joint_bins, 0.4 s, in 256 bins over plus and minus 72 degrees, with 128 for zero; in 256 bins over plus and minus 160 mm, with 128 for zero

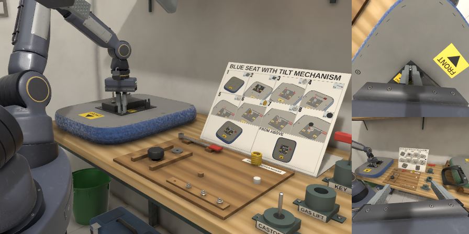R joints 28 -22 -22 100 44 95 79, 283 -345 416, 62 67 -41, 75 -66 5, 110. L joints 48 14 13 106 -25 51 -130, 345 458 86, 0 0 -100, -94 33 0, 7. Torso joints 427. Base. Camera 248 -724 391, 24 93 -28, 97 -25 0

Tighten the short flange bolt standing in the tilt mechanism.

128 128 128 128 128 128 128 255 129 128 129 128 127 129 116 52 128 128 128 128
